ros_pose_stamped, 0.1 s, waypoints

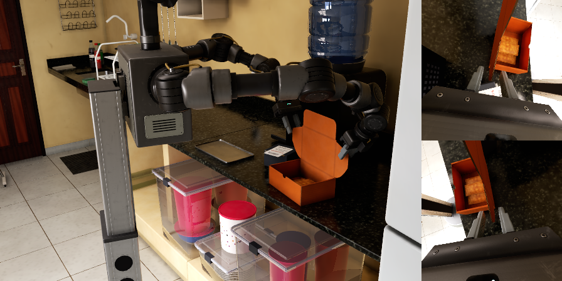R 670 -197 188, -7 58 -81, 99 12 0, 30. L 632 120 188, 7 -59 -81, -99 -12 -1, 36. Camera -165 -1418 749, 26 91 -33, 96 -29 -3
right_pose: {position: {x: 0.6704, y: -0.1968, z: 0.1881}, orientation: {x: -0.631, y: -0.712, z: -0.202, w: 0.231}}
right_gripper: {position: 0.0304}
left_pose: {position: {x: 0.6323, y: 0.1199, z: 0.1881}, orientation: {x: 0.709, y: -0.633, z: 0.235, w: 0.205}}
left_gripper: {position: 0.0364}

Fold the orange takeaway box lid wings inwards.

right_pose: {position: {x: 0.6699, y: -0.1976, z: 0.1888}, orientation: {x: -0.635, y: -0.709, z: -0.201, w: 0.230}}
right_gripper: {position: 0.0000}
left_pose: {position: {x: 0.6324, y: 0.1200, z: 0.1881}, orientation: {x: 0.709, y: -0.632, z: 0.235, w: 0.205}}
left_gripper: {position: 0.0004}
